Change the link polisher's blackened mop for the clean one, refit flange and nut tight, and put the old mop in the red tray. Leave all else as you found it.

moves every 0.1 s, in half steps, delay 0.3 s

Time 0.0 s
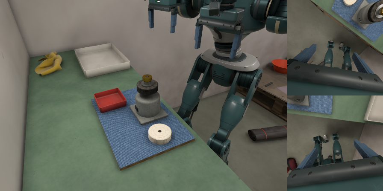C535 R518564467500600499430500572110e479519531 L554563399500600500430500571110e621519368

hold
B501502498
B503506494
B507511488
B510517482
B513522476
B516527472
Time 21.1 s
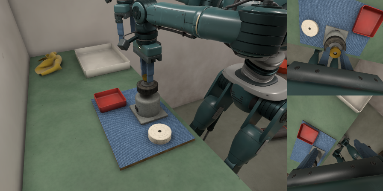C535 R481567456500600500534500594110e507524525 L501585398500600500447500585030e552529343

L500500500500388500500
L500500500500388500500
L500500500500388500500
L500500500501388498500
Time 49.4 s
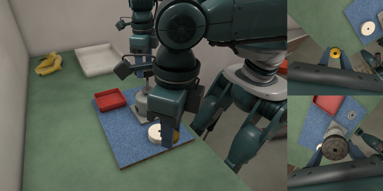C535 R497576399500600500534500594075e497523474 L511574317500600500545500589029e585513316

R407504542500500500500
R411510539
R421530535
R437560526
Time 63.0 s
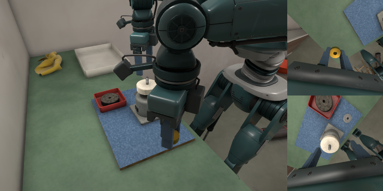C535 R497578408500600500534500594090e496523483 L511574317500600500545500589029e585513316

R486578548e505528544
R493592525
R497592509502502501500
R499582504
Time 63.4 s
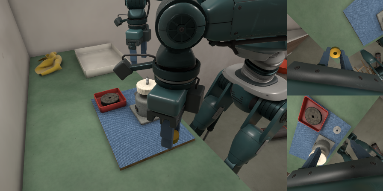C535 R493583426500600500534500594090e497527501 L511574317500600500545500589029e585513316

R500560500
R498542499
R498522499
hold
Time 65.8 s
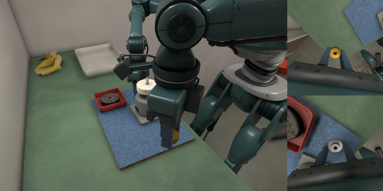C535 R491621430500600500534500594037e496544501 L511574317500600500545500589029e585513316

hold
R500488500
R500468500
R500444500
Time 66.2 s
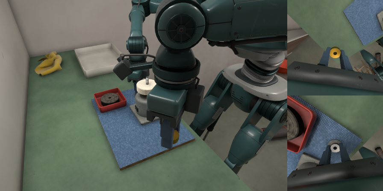C535 R491621430500600500534499594025e496544501 L511574317500600500545500589029e585513316

R502420501e503458510
R502402501e504448512
R502396501
R501396498
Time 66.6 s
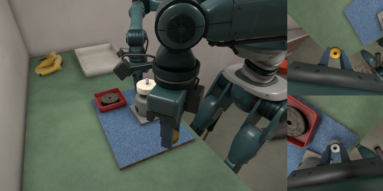C535 R491609430500600500534500594025e496538503 L511574317500600500545500589029e585513316

R503396493
R509408471498498499500
R517428442
R524456417
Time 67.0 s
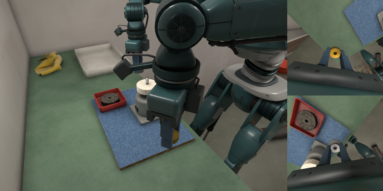C535 R491589429500600500534500594025e497530504 L511574317500600500545500589029e585513316

R526480401e495478400
R526500403
R523510415500500500500
R518516434
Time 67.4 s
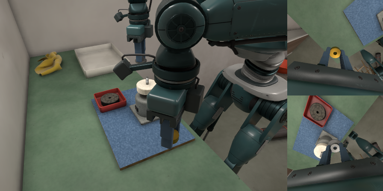C535 R496576413500600500534500594025e496522488 L511574317500600500545500589029e585513316

R510522461
R504520484
R501512496
hold
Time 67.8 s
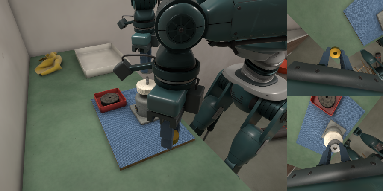C535 R500579398500600500534500594025e497523473 L511574317500600500545500589029e585513316

hold
hold
R499504502
R500508500
R500514500
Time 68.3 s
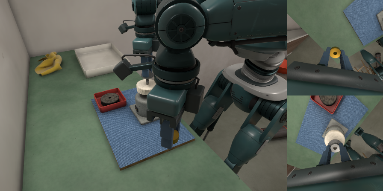C535 R500581398500600500534500594025e497524473 L511574317500600500545500589029e585513316

R500516500
R501518498
R503518499
R503516499
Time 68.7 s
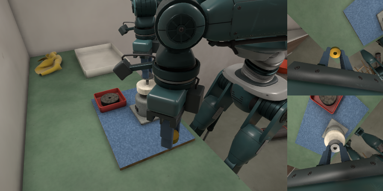C535 R500583398500600500534500594025e497525473 L511574317500600500545500589029e585513316

R503512499
R500508500
R498504499
R496500500
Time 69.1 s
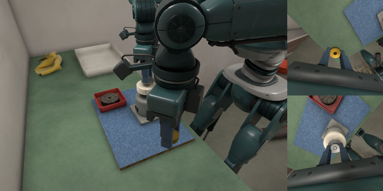C535 R500586398500600500534500594025e496527472 L511574317500600500545500589029e585513316

R495500502
R499502502
R502502501
R504502500
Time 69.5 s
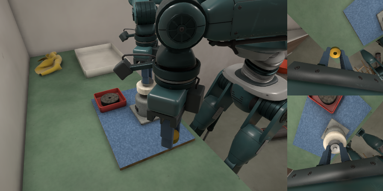C535 R500587398500600500534500594025e496527472 L511574317500600500545500589029e585513316

hold
hold
R500502500
hold
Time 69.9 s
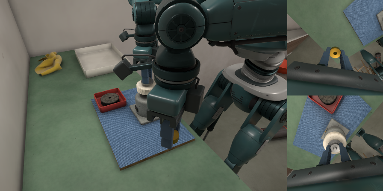C535 R500587398500600500534500594025e496527473 L511574317500600500545500589029e585513316

hold
R500500500
hold
hold
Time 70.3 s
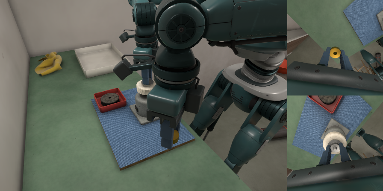C535 R500588398500600500534500594025e496528473 L511574317500600500545500589029e585513316

R500506500
R500510500
hold
R500502500
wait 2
R500500500500502500540
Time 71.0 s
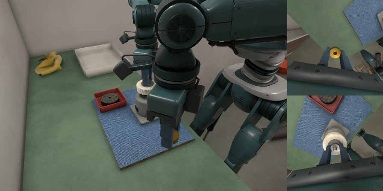C535 R500589398500600500534500594025e496528472 L511574317500600500545500589029e585513316

R500498500500502500540 L499500504
R500494500500500500540 L497500520500506500500
R500490500500500500540 L495500541500512500500
R499476502500500500540 L493500566498518499500
R499460504500500500540 L488500583500524500500
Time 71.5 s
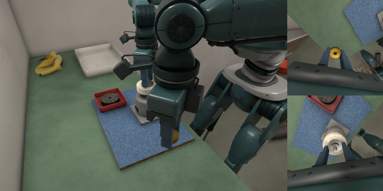C535 R500589398500600500534500594049e496528472 L510574319500600500546500589029e585513316

R496440516498500499540 L487502598500530500500
R491430535500500500534 L488504602500530500500
R485440563e502468563 L487502604500530500500
R479460584500498500500e502478586 L486502606502530501500
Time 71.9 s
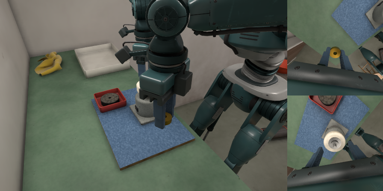C535 R500582399500600500534500594081e496526473 L509574333500600500558500581029e582512318

R477476596 L487502604500530500500
R476482600 L487502604500530500500
R475484602 L488502602500530500500
R475484602 L487502604502530501500
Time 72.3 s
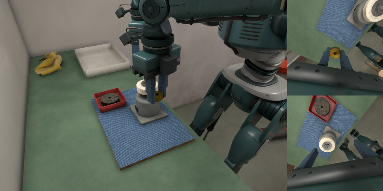C535 R496571413500600500534500594110e497520486 L506575356500600500575500566029e575510324

R477486602 L487502604503526499500
R476486598e531506584 L488504600501518498500
R478486592 L489510592500510500500
R481488585 L490516578
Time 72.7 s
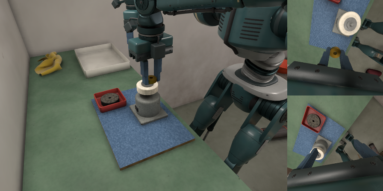C535 R490567438500600500534500594110e501522512 L503575381500600500589500545029e562509337

R485492563 L493522547
R489494541 L496524522
R495496519 L498516506
hold
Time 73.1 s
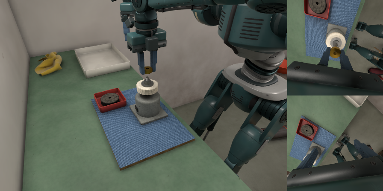C535 R486565456500600500534500594110e508524526 L501579397500600500591500541029e555511348

L500500500
hold
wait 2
L501500498
hold
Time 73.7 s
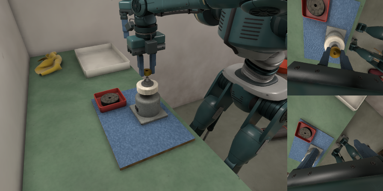C535 R486564458500600500534500594110e509525528 L500581398500600500591500542029e554512348

L501500498
hold
hold
L500508500
L502516501
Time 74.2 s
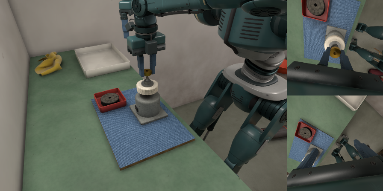C535 R486564458500600500534500594110e509525528 L501581398500600500591500542029e555512348

L502518501
L500518500
hold
hold
hold
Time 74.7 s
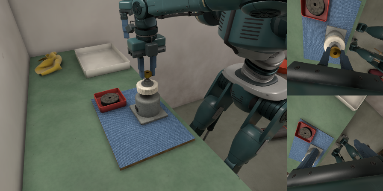C535 R486564458500600500534500594110e509525528 L501582398500600500591500542029e554512348

L500508500
L500500500
L501498498
L500498496
L500502496
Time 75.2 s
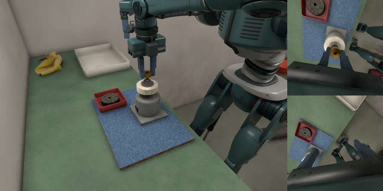C535 R486564458500600500534500594110e509525528 L501582398500600500591500542029e554512348

L501508498
L500512500
L500512500
L500508500
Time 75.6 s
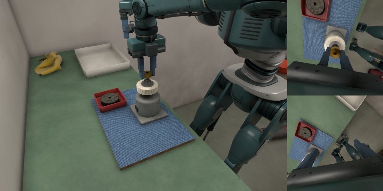C535 R486564458500600500534500594110e509525528 L501583397500600500591500542029e555512347

hold
hold
L501504498500546500500
L501504498500592500500
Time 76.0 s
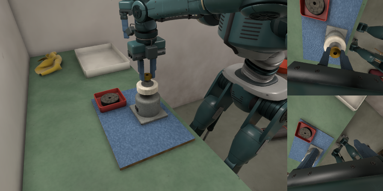C535 R486564458500600500534500594110e509525528 L501584397500600500591500541029e554513347

L501504498500610500500
L501504498500612500500
L501504498500612500500e498516495
L501504498500614500500
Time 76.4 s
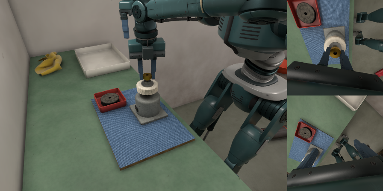C535 R486564458500600500534500594110e509525528 L501585397500600500600500499029e554515347

L500504500502614501500
L500504500502612501500
L500504500502612501500
L500504500502614501500
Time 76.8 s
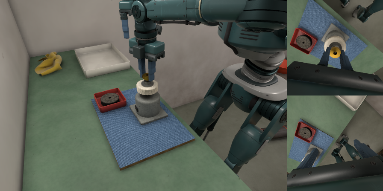C535 R486564458500600500534500594110e509525528 L500585397500600499566499425029e553519346

L500504500502614501500
L500504500502614501500
L500504500502612501500e500510496
L500504500502612501500
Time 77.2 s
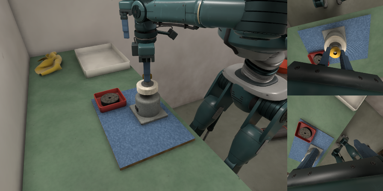C535 R486564458500600500534500594110e509525527 L500585398500600499489499401029e553522345

L500504500503612499500
L502504501503614499500
L502504501503612499500
L503504499503612499500
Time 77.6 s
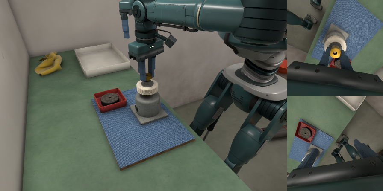C535 R486564458500600500534500594110e509525527 L500585398500600499419499442029e552524344

L503504499503614499500
L503504499501614498500
L503504499501612498500
L503504499501614498500
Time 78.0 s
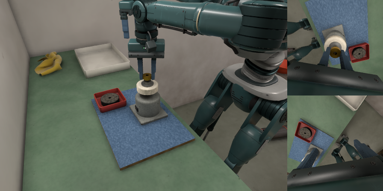C535 R486564458500600500534500594110e509525528 L501585398499600500402499521029e552527343

L503504499501614498500
L503504499501614498500e500502500
L501504498500612500500
L501504498500604500500
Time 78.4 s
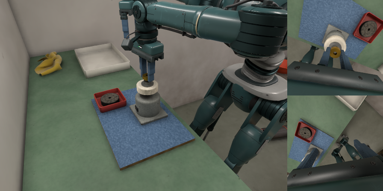C535 R486564458500600500534500594110e509525528 L501585398500600500450500587029e552530343

L501504498501568498500
hold
hold
hold
